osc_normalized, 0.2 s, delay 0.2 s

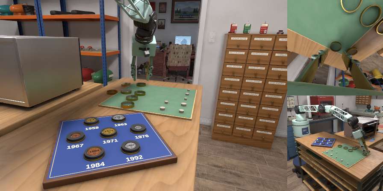R 1285 87 927, 43 19 -88, -41 91 0, 66. Base. Camera 291 -255 1155, 90 29 -31, 32 -95 2

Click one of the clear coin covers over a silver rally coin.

[0.003, -0.004, -0.043, 0.000, 0.000, 0.000, 0.25, 0.000, 0.000, 0.000]
